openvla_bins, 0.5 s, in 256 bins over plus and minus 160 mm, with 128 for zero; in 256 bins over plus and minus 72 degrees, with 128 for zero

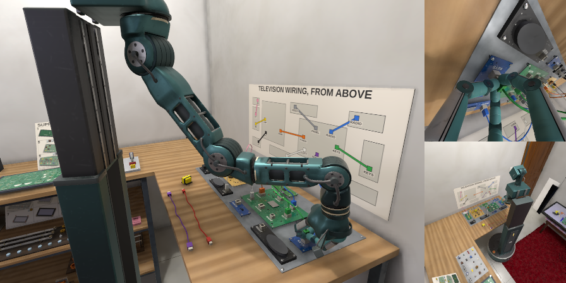R 279 272 638, -10 64 76, -39 -73 56, 4, tips 0 -1 148, 13 8 151, -13 8 150. Base. Camera 1294, -5 -96 -28

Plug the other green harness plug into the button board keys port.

128 132 131 125 128 128 22 128 128 129 128 128 128 128 128 128 128 128 128
